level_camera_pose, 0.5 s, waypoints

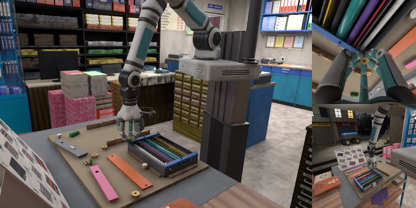R -101 407 899, 0 100 0, -94 0 -35, 19, tips 0 -17 146, 18 -6 146, 10 15 146, -11 14 146, -16 -6 146. Base. Camera 485, 1 27 96, 100 -2 0
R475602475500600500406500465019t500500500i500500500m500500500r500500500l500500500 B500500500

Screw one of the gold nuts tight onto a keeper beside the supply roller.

R475602474500600500424500565005t500508496i488505494m492490494r509491494l512502494
